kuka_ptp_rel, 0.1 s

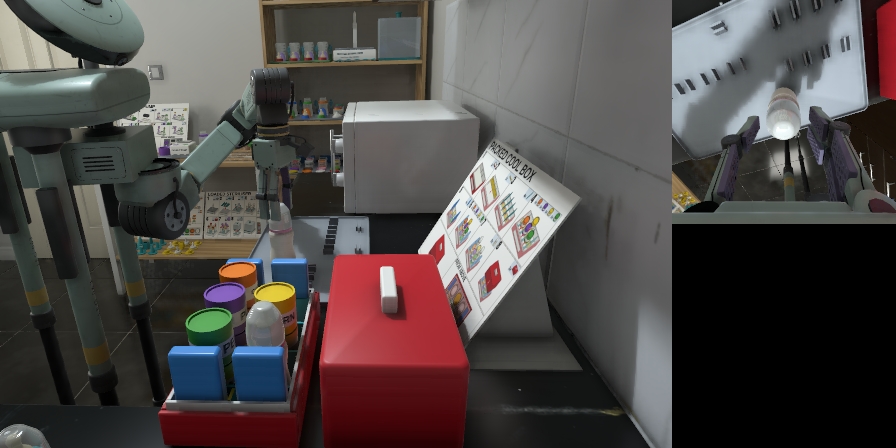R joints -63 110 51 129 48 105 -49, 494 -48 139, 0 0 -100, -49 -87 0, 62. Torso joints 610. Base. Camera 514 -997 451, 10 93 -35, 99 -12 -3

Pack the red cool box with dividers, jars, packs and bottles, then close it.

PTP_REL {A1 -0.01, A2 -0.28, A3 0.55, A4 0.60, A5 0.51, A6 -0.48, A7 -0.14}
